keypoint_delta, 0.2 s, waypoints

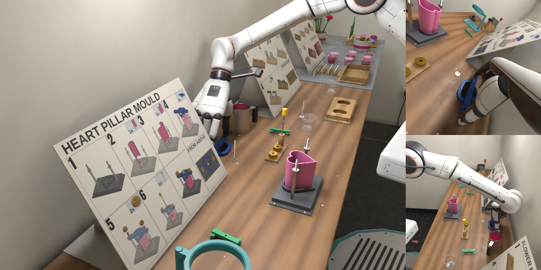R 45 535 984, 1 100 -1, -38 0 -92, 99, tips 22 -15 175, 22 148 176, 8 61 106, -14 58 93, -31 56 84. Base. Camera 560, 0 46 89, 100 0 0

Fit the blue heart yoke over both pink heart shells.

R500500500497500492504500509t500509502i500490502m500500500r500500499l501500500 B500500500
